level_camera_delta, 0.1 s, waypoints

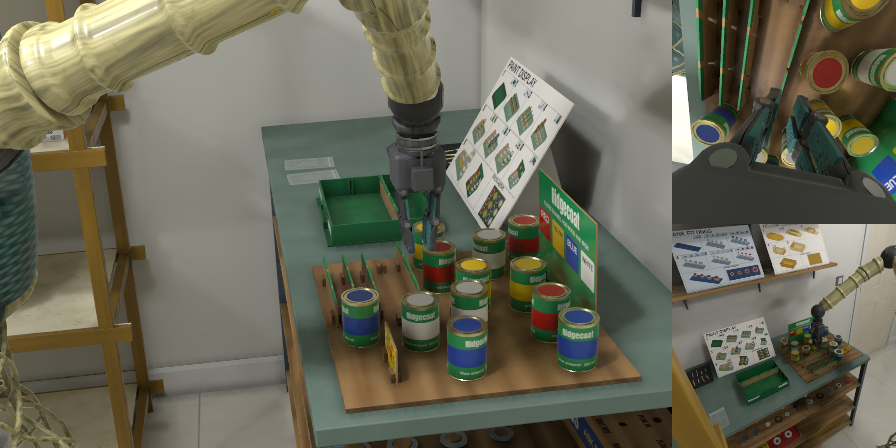R 103 592 1401, 0 100 0, 99 0 12, 20. Base. Camera 1574, -2 37 93, 100 5 0

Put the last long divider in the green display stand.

R502515485499500500500 B500500499
